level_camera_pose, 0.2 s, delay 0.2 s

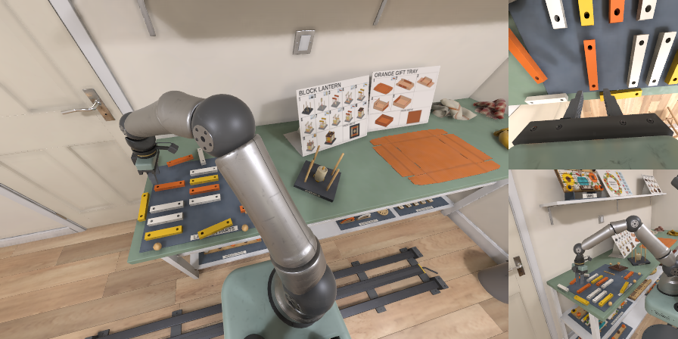R -376 504 404, -17 98 -4, 22 0 -98, 37. Base. Camera 588, 0 75 66, 100 0 0
R406626351483598496522500402037 B500500500

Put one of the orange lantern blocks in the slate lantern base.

R406637351483598496522500402037
